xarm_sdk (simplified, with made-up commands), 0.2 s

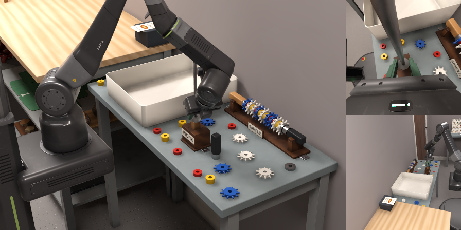R 455 -159 111, 14 64 -75, 98 -21 0, 31. Base. Camera -380 -1478 979, 43 76 -49, 86 -51 -4
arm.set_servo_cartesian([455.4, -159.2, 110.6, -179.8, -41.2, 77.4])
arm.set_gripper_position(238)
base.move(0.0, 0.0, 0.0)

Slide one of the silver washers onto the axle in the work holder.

arm.set_servo_cartesian([454.7, -158.8, 108.9, -180.2, -41.0, 77.8])
arm.set_gripper_position(370)
base.move(0.1, 0.0, 0.0)
